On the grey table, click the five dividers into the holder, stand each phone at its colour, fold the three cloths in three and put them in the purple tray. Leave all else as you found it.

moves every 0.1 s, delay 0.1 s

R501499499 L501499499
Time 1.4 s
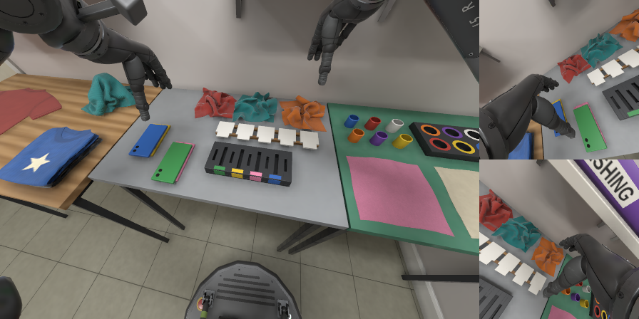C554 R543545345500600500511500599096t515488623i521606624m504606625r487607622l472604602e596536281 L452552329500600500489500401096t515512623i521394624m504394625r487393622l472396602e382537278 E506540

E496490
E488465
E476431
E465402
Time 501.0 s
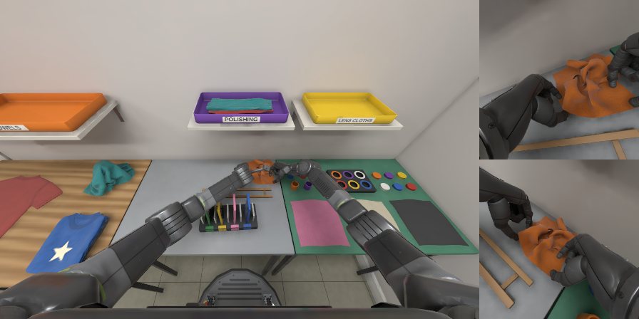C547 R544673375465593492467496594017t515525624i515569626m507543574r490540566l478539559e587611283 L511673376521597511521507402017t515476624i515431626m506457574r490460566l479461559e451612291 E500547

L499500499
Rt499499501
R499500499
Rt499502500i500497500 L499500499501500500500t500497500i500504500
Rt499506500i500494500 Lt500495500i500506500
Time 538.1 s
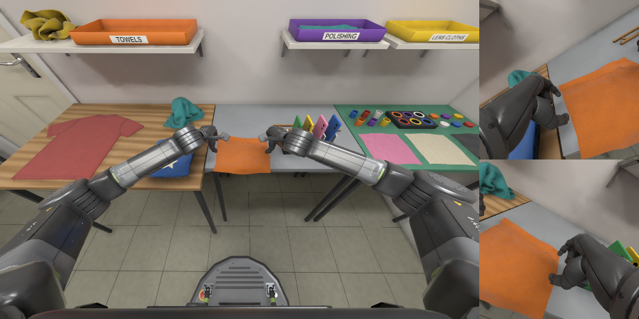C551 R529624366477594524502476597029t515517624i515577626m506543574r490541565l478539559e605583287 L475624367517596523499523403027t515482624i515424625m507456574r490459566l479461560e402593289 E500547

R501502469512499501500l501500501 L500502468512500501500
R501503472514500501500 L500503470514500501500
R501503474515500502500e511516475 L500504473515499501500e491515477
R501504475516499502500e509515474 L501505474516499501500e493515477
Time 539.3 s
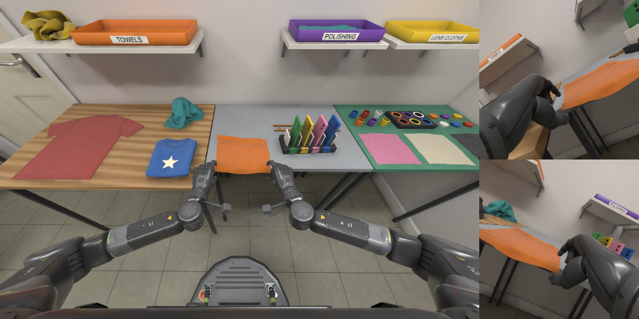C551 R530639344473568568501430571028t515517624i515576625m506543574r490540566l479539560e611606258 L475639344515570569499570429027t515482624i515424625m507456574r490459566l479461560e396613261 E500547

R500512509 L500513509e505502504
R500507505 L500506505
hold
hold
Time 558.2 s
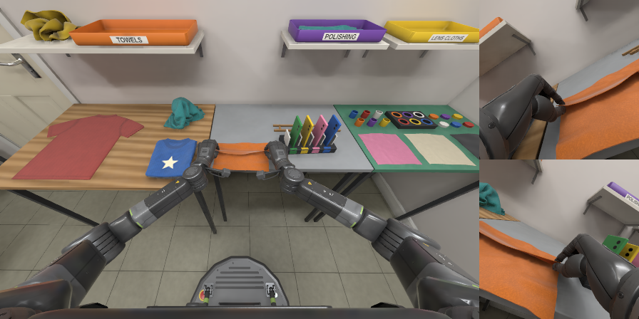C551 R530636371480573565501433575000t515540625i516553626m506545563r490543556l478542551e599610269 L475636374518573566499567426000t514464624i517453624m507455562r490457556l478458551e408616269 E500547

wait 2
R501497500t501511496i502490496m500500501r500500501 L499498500t502490497i501507497m500500501r500501501l500500501
R501496501t500501498i500499499m500499505r500499504l500499501 L499497502t502497499i500496500m500501505r500500503l500500503
R500496502t500492499i499509500m500500506r500498508l500499505 L499496502t501505500i498486502m500500508r500502505l501502507
R500497501t500489499i499511499m500499505r500499505l501498507 Lt501507500i498483501m499501510r500502508l500502504
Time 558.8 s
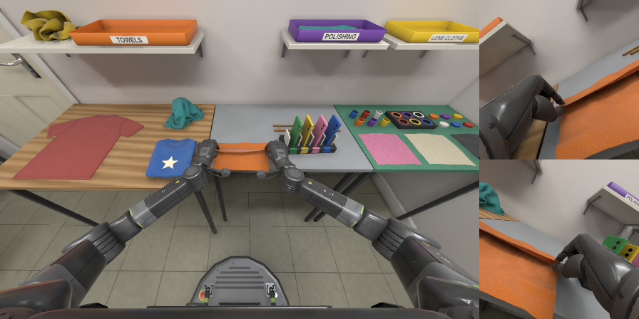C551 R531636371480573565501434575000t515539625i516554626m506544566r490542558l478541552e599609269 L475636374518573566499567426000t514464624i517450624m507456565r490457558l478459553e408616270 E500547

R500497499t501489500i499512499m500498505 L500497499t501508500i498485500
R500497496t500494500i499506500m500498505r500500502l501499503 L500497497t500504500i499493500m500501504r500501505l500500502
R500497493501500500500l500500502 L500497493r500500502e495499498
R500498489m500501502r500500502 L500497489501500500500e494500495
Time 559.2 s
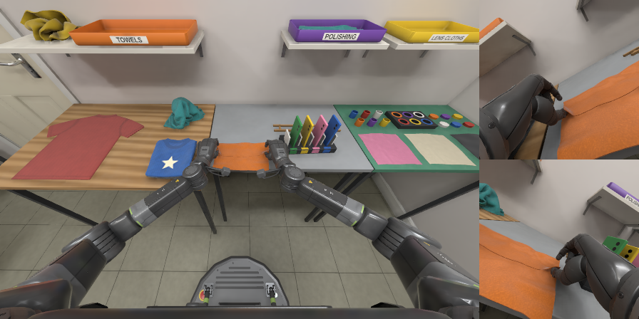C551 R531635371480573565501433575010t515529624i515565625m506542572r490541564l479539558e600610268 L474635374518573566499567426010t515471624i515435625m506456574r490460566l478460557e407615270 E500547

R499498484501500500500r500500502l500500501 L500497484i500501500l501500501e494502491
R499497481502500500500m500501501 L500498480501500500500e493504487
R500495478502500500500 L500497474502500500500l500500501e491504483
R500495476502500500500 L500494469503500500500
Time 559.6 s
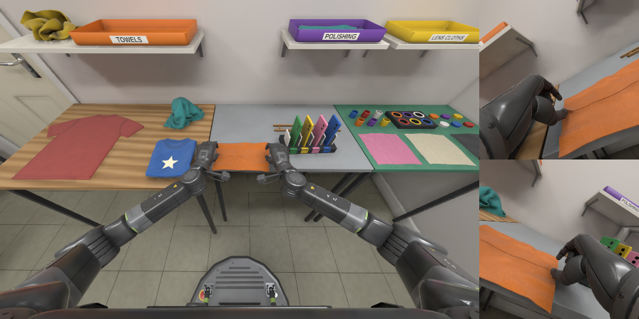C551 R531634365480572567501432573011t515528624i515565625m506543574r490541566l478539560e601610265 L474634368518573566499568426010t515471624i515435625m507457574r490459566l479460559e405616266 E500547

R500495472503500500500 L500494467503500500500l500501501
R500497469e510501483 L499497468
R500499469 L500500469501500499500
R500502472501500500500 L500503471
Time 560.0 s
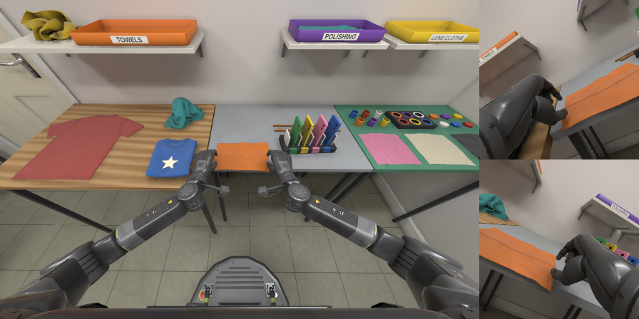C551 R531633354480570569501430571011t515528624i515565625m506543574r490541566l478539560e605611258 L474632355518570569499570429010t515471624i515435625m507457574r490459566l479461560e401618258 E500547

R499503482 L500502482
hold
hold
hold
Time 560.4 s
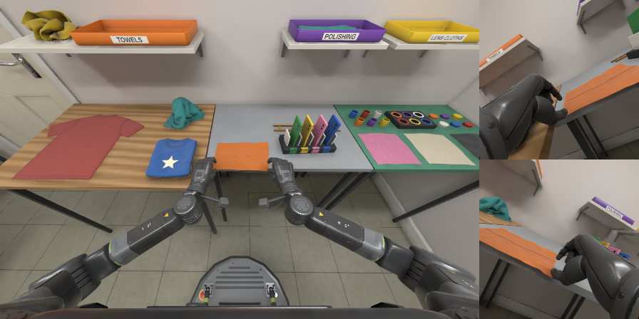C551 R530633346480569570501429570011t515528624i515565625m506543574r490541566l478539560e607612253 L474633347518570569500571429010t515471624i515435625m507457574r490459566l479461560e399619252 E500547

hold
hold
R497502498500497502500t500494500i500506500 L500502497500499502500t501506500i500494500e501500501
R494506497499495505500t500489500i500511500 L501505496500498503500t501511500i500489500e503502500
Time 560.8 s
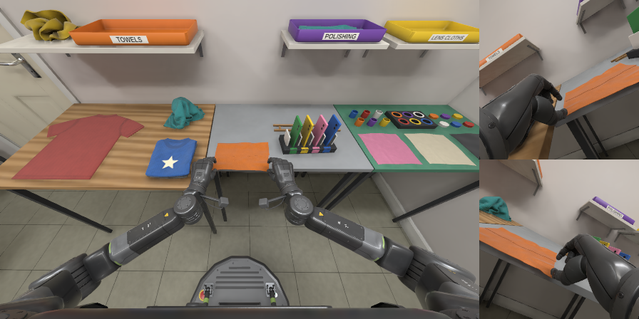C551 R530633346480569570501429571011t515528624i515565625m506543574r490541566l478539560e607612253 L474633347518570569500570429010t515471624i515435625m507457574r490459566l479461560e399619252 E500547

R495509497498496504500t500484500i500516500 L501508497498498502500t500516500i500484500e503502500
R498510498497499502500 L500511498496499501500t500513500i500487500
R500510500495500500500 L500511500496500500500i500493500
R500510502495500500500 L500510502496500500500t500503500
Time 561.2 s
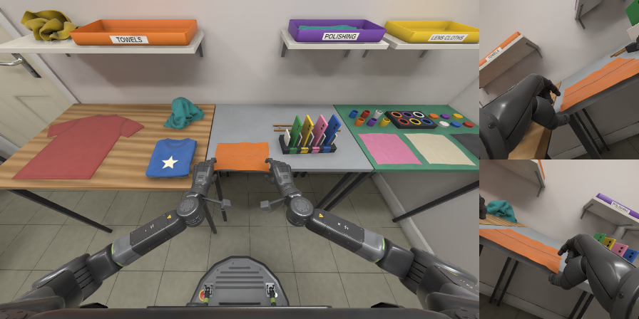C551 R528637345473570567501431572033t515514624i515580626m506543574r490541566l478539560e607612252 L474637346514572568499568427032t515486624i515420625m507457574r490459566l479461560e400620252 E500547

R500509505496500500500 L500510504496500500500
R500509506 L500509507497500500500
R500507508499500500500 L500507509
R500505510 L500504511
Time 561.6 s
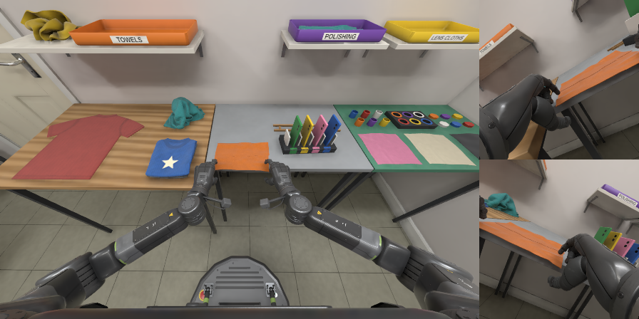C551 R528641347473573562501435576037t515511624i515582625m506543574r490541566l478539560e606612254 L474642347515576564499564424037t515489624i515418625m507457574r490459566l479461560e401620253 E500547

R499502512e497498509 L500501511
R500500512e498497510 L500500511
R500500511e498499508 L500500511
R500501509e497501505 L500502510
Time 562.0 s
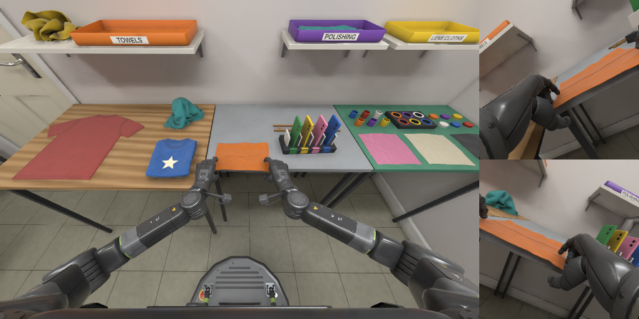C551 R528643351473573562501436577037t515511624i515582625m506543574r490541566l478539560e605612257 L474643352514576564499564423037t515489624i515418625m507457574r490459566l479461560e403620256 E500547

R500502505 L500502505
R500502502 L499502501
R499502499 L499502499
R500501499 L500502499
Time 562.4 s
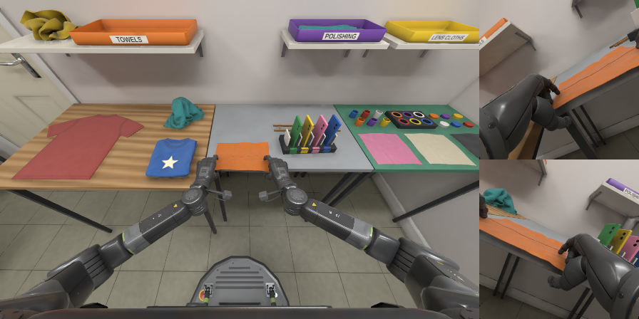C551 R529644354473574562501436577037t515511624i515582625m506543574r490541566l478539560e603612258 L474644355514576563499564423037t515489624i515418625m507457574r490459566l479461560e404620257 E500547

R500501499 L500501498
R500500499 L500500497
R500500498 L500500496
R500499498 L500499495
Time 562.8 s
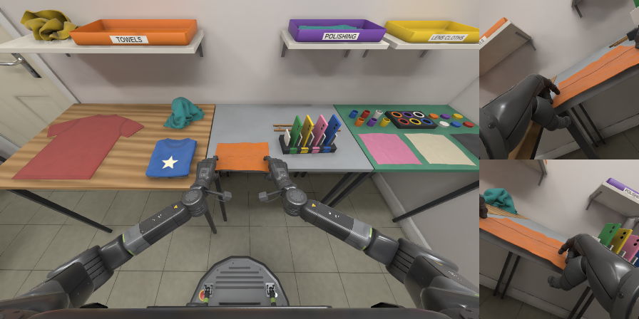C551 R528645354473573562501436577037t515511624i515582625m506543574r490541566l478539560e603613258 L474645354515576564499564423037t515489624i515417625m507457574r490459566l479461560e404620256 E500547

R500499498 L500499495
R500499498 L499500496
L499500498
L500499499
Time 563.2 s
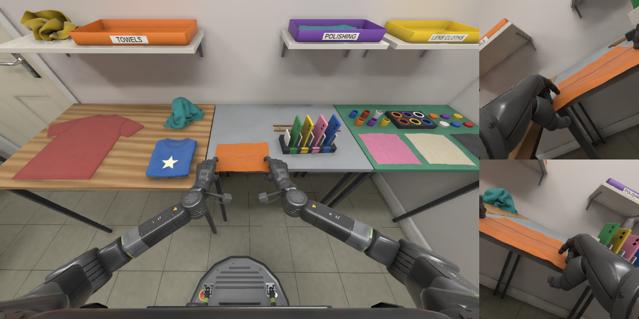C551 R529645353473574562501436577037t515511624i515583625m506543574r490541566l478539560e604613257 L474645352514576564499564423037t515489624i515417625m507457574r490459566l479461560e404621255 E500547

hold
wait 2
R499497496t500504500i500497500 L500497500t500496500i500503500
R499494494t500506500i500495500 L500494500t500494500i500505500
R500493497501500500500i500495500 L499493501501500500500i500505500
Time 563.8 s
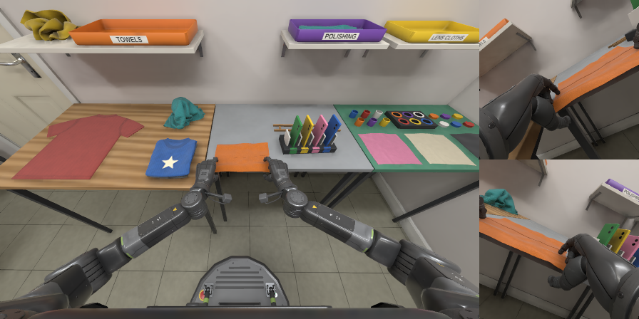C551 R528644352473573562501436577034t515513624i515581626m506543574r490541566l478539560e604613257 L474644352514576563499564423034t515487624i515419625m507457574r490459566l479461560e404620255 E500547

R501494501503500500500t500504500i500495500 L500493502503500500500t500496500i500505500e498498503
R500494501504500500500t500503500i500495500 L500494501504500500500t500497500i500505500e499499501
R500494499503500500500t500503500i500495500 L500495499504500500500t500497500i500505500
R500494497503500500500t500503500i500495500 L500495497503500500500t500496500i500505500
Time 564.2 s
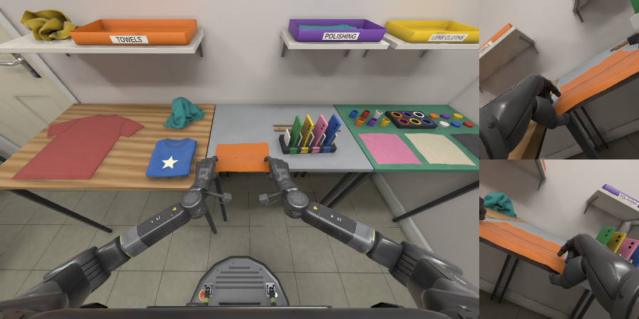C551 R528641352473571565501433574026t515518624i515575626m506543574r490541566l478539560e604613256 L474642353514573567499567426026t515482624i515425626m507457574r490459566l479461560e403620256 E500547

R500495496504500500500t500504500i500495500 L500494496503500500500t500496500i500505500
R500495497t500504500i500494500 L500494497503500500500t500496500i500505500
R499495497t500504500i500494500 L500496497t500496500i500505500
R500497497501500500500t500504500i500494500 L500497497t500495500i500505500
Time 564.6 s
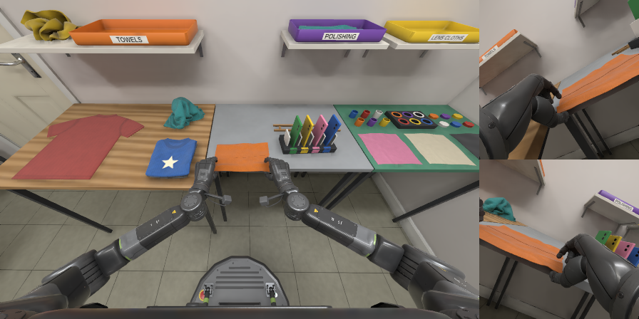C551 R528639351473568568501430571019t515522624i515569626m506543574r490541566l478539560e604613254 L474639352514570570499570429019t515478625i515431626m507457574r490459566l479461560e403620254 E500547

R500499497t500504500i500494500 L499498497t500495500i500505500
R500499497t500504500i500494500 L500499497t500495500i500506500
R500499497t500504500i500494500 L500500497t500495500i500506500
R500500497t500504500i501494500 L500500497t499495500i500506500
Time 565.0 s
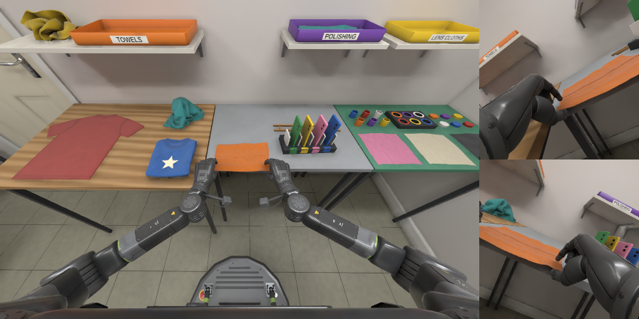C551 R528639349473568568501429571010t515527624i515560626m506543574r490541566l478539560e605613253 L474639350514570570499570429008t515471625i516439626m507457574r490459566l479461560e403620253 E500547

R500500498t500504500i501494500 L500500497t500495500i501506500
R500500498t500505500i501494500 L500501498t500495500i501506500
R500501498t500505500i501494499 L500501498t500495500i501506500
R500501498t500505500i501493499 L500500498t500495500i501506499
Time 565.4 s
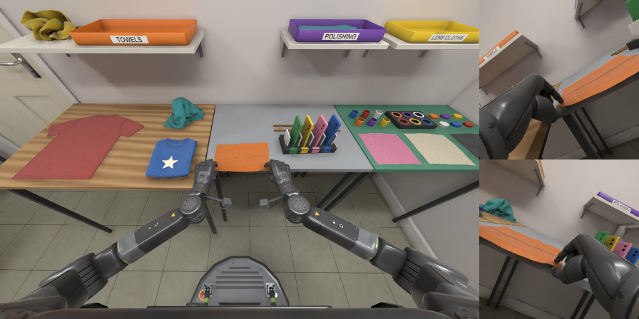C551 R528639349473568568501429571002t515532624i516554626m506543574r490541566l478539560e605614253 L474640349514570570499570429000t515466625i516445626m507457574r490459566l479461560e402621252 E500547

Rt500505500i501494499 Lt500495500i501507499
Rt500505500 L499500499t500494499i501506498
Rt500506500 Lt500493499
Rt500507499 Lt500494499i500503499
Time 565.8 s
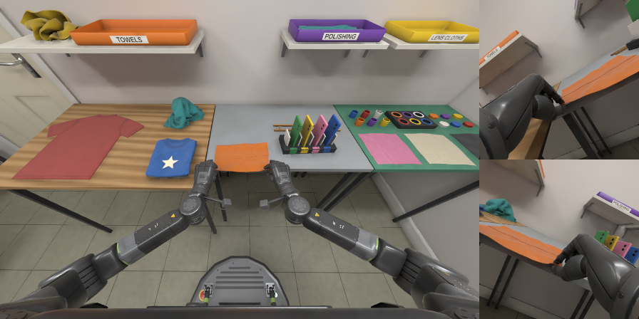C551 R529640348473568568501429571000t515535625i517549625m506543574r490541566l478539560e605614252 L474640349514570570499571429000t515464625i517449626m507457574r490459566l479461560e402621252 E500547

Rt500504499i500497499 L500500500t501489497i501508497m500500499r500500499l500499499
Rt500508497i501492497m500500499r500500499l501500499 Lt501484495i502512495m500500497r500500497l501500497
Rt501513496i502488495m500500497r500500497l501500497 Lt501484495i502513495
Rt501514496i502487495 Lm500500497r500500497l501499497
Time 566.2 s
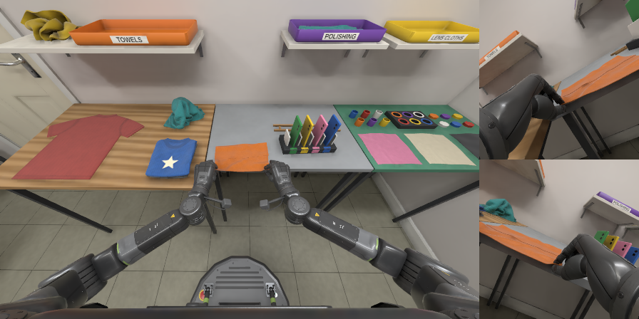C551 R528640348473568568501429571000t515536625i517549625m506543574r490541565l479539559e605614252 L474640349514570570499570429000t515463626i517449625m507457572r490459564l479461558e402621252 E500547

Rm500500497r500500497 Lt501484495m500500497r500500497l501500497
Rm500500497r500500497l501500498 Lm500500497l500500498
Ri502490496m500500497l501500498 L500500501m500500497r500500497l500500498
Rm500500497r500500497l500500498 Lm500500497l500500498
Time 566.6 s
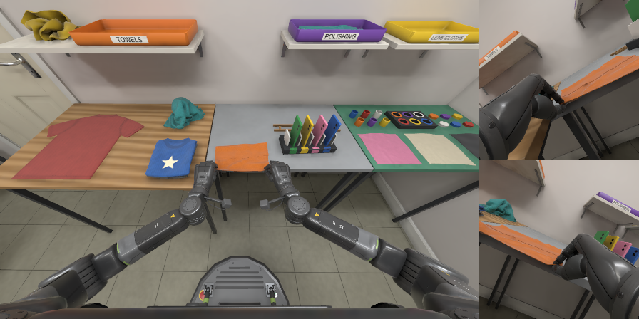C551 R529640348473568568501429571000t515536625i517547624m506543569r490540561l479539556e605614252 L474640349514570570499570429000t515462625i516448626m507457569r490460561l479461555e402621252 E500547

Rm500500497l500500498 Lm500500497r500499497l500499498
Rm500500497r500501497l500500498 Lm500500497l500499498
Rm500500497l500501498 Lm500500497r500499498
R499498499r500501498l500501498 L499499499m500499498l500499499
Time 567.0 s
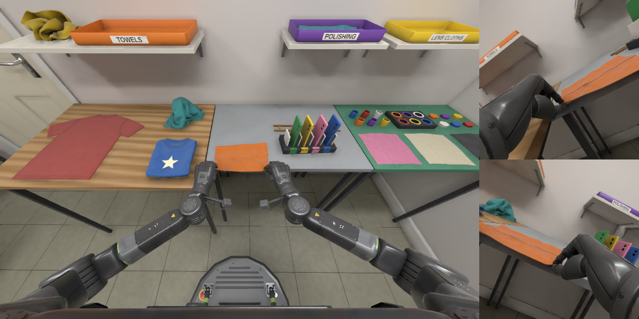C551 R529640348473568568501429571000t515537625i519547624m506544566r490541558l479540553e605614252 L474640349514570570499570429000t515462625i516448626m507456565r490459558l479460552e402621252 E500547

R499496496m500501498r500501498 L500497496r499499499l500499499
R499494492l500501499 L500495493m500499499r499499499
R500492488499500500500r500501499l500501499 L500492490l500499499
R500492485m500501499r500501499 L500491487499500500500r500499499
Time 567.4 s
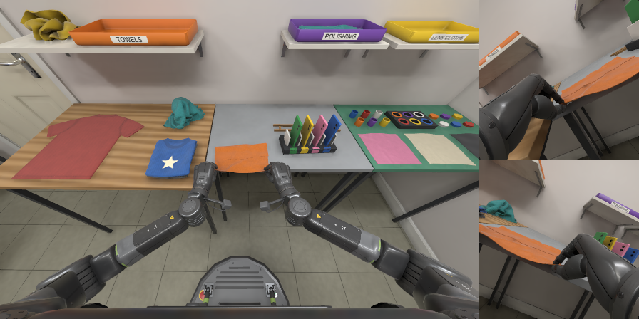C551 R528638346473568568501429571000t515537625i519547624m506544563r490542556l478541552e606613252 L474638347514570570499570429000t515462625i516448626m507455563r490458557l478459551e402621251 E500547

R499492483498500500500e508494496 L500492485498500500500
R499492482497500500500e509493497 L500493484498500500500
R500492482 L500493484498500500500
R500494482498500499500 L500493484497500500500
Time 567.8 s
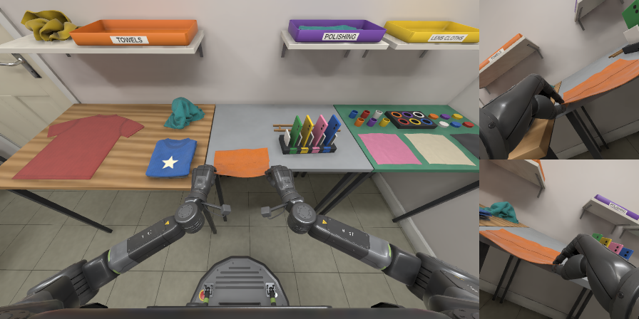C551 R528635338473570566501432573000t515537625i519547624m506545563r490543556l478542551e609611250 L474635340514572568499569427000t515462625i516448626m507455563r490457556l478458551e400620249 E500547

R500494484497500500500 L500494486497500500500e493496497
R499495486 L500495488
R500496490498500500500 L499496491499500500500
R500498493 L500497494
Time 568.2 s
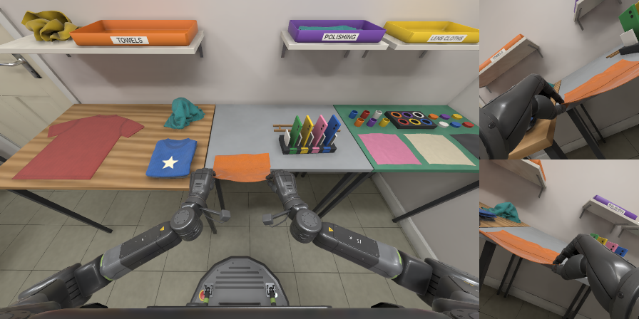C551 R528633332473572564501434575000t515537625i519547624m506545563r490543556l478542551e611610247 L474633335514574566499566425000t515462625i516448626m507455563r490457556l478458551e397619247 E500547

L500498498499500500500
hold
hold
hold
R499496504497500500500 L499497503497500500500
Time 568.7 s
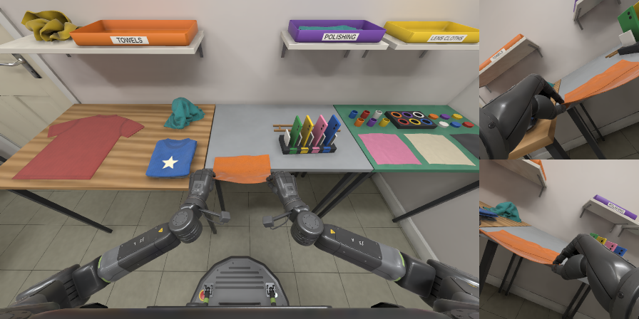C551 R528633330473573563501435576000t515537625i519547624m506545563r490543556l478542551e612610246 L474633333514575565499565424000t515462625i516448626m507455563r490457556l478458551e397619246 E500547

R499493506494500500500 L499493505494500500500
R499490509491500500500 L500490508491500500500
R499489512489500500500 L500489511488500500500
R500488515487500500500 L500488513486500500500
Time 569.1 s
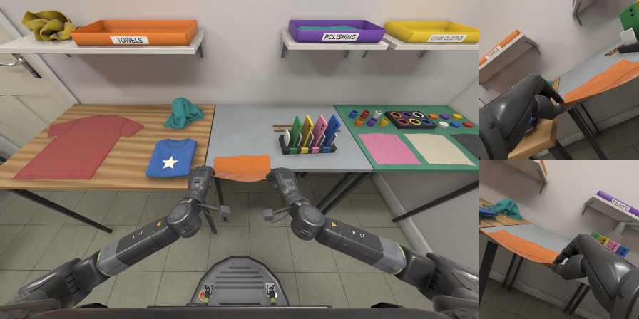C551 R528630333473579556501442582000t515537625i519547624m506545563r490543556l478542551e612607253 L474630336514581557499558418000t515462625i516448626m507455563r490457556l478458551e397617253 E500547

R500489517485500500500 L500489514485500500500
R500490518484500499500 L500490515485500499500
R499492518484500499500e496484532 L500492516484500499500e505488531
R499494517484500498500 L499495516484500499500e505487530
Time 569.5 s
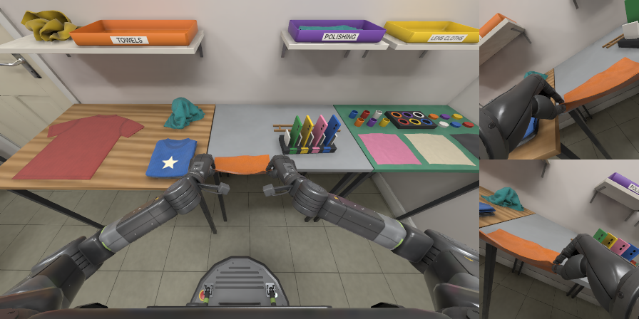C551 R528626339473588540501459591000t515537625i519547624m506545563r490543556l478542551e611603262 L474627340515590540499541409000t515462625i516448626m507455563r490457556l478458551e399614262 E500547

R499496517484501496500 L499496515485501499500
R499497516484501495500 L500497514485501499500
R499498516485501495500 L500498514485500498500
R499499516485501495500 L499499515484500498500
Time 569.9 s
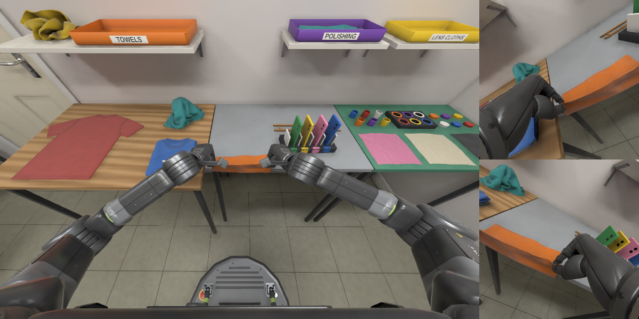C551 R528625345478596519501481598000t515537625i519547624m506545563r490543556l478542551e607597274 L474625346516597519499519402000t515462625i516448626m507455563r490457556l478458551e402609273 E500547

R499500515485500494500 L500501514485500498500
R499501515485500494500 L500502514485500498500
R499503514485500494500 L499503513485500498500
R499504514485499494500 L499503513485500498500
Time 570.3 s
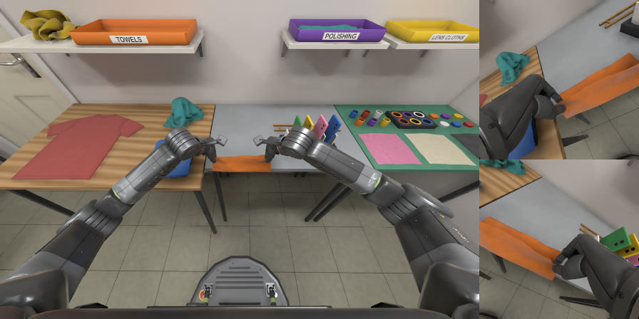C551 R528626351486599496501504600000t515537625i519547624m506545563r490543556l478542551e600593285 L474626351519598496499496400000t515462625i516448626m507455563r490457556l478458551e407605282 E500547

R499504515485499495500 L499504513485499498500
R499505515485500496500 L500505513486499498500
R500507515485500497500 L500507512486500499500
R500509515486500499500 L500509512485500499500
